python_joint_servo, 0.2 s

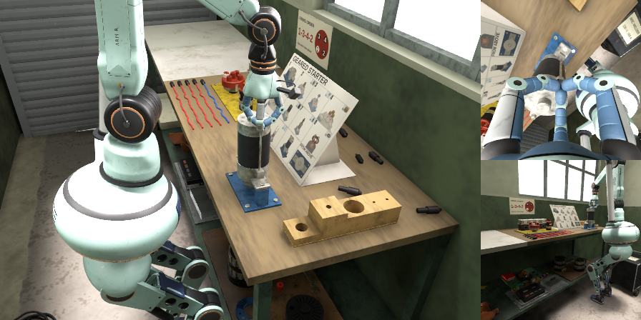R joints 20 -14 129 4 56 153, 265 -97 1021, 0 0 -100, -100 -7 0, 4, tips 0 -10 133, 9 5 133, -9 5 133. Torso joints 216. Base. Camera -69 -933 1509, 26 79 -55, 95 -31 0
arm.servo_j([0.358, -0.246, 2.247, 0.074, 0.972, 2.676])
arm.gripper.move(0.004)
arm.move_thumb(0.000, -0.010, 0.133)
arm.move_index(0.009, 0.005, 0.133)
arm.move_middle(-0.009, 0.005, 0.133)
torso.move(0.216)
base.move(0.000, 0.000, 0.000)

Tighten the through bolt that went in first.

arm.servo_j([0.358, -0.251, 2.241, 0.074, 0.984, 2.663])
arm.gripper.move(0.005)
arm.move_thumb(0.000, -0.012, 0.133)
arm.move_index(0.011, 0.006, 0.133)
arm.move_middle(-0.011, 0.006, 0.133)
